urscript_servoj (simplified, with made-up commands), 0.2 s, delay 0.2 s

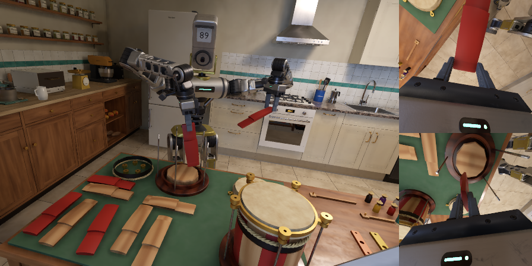R joints 128 39 -124 88 128 -78 135, 481 -196 290, -2 19 -98, -99 14 4, 12. L joints 119 63 -90 113 113 -108 -36, 360 271 338, 0 0 -100, -100 0 0, 51. Torso joints 474. Base. Camera 1233 -433 572, -87 33 -36, 32 94 8
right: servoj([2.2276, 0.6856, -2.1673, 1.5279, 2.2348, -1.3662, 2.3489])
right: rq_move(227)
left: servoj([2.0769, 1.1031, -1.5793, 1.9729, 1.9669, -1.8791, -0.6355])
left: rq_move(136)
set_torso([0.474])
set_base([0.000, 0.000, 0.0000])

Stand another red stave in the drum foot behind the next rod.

right: servoj([2.1980, 0.6633, -2.1866, 1.5022, 2.1548, -1.3844, 2.5359])
right: rq_move(255)
left: servoj([2.0761, 1.1043, -1.5796, 1.9742, 1.9671, -1.8778, -0.6354])
left: rq_move(159)
set_base([0.000, 0.000, 0.0002])
